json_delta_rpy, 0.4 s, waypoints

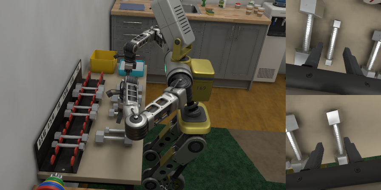R 322 -254 101, 9 -1 -100, 3 -100 1, 46. L 329 166 101, 25 0 -97, 1 -100 0, 46. Base. Camera 223 1333 942, 0 -86 -52, -100 -3 5

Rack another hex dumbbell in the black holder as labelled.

{"right": {"position": {"x": -16.2, "y": -10.2, "z": -2.1}, "rotation": {"roll": 0.2, "pitch": 0.6, "yaw": 0.0}}, "left": {"position": {"x": -0.6, "y": -0.7, "z": 0.2}, "rotation": {"roll": 0.0, "pitch": 0.2, "yaw": 0.5}}}
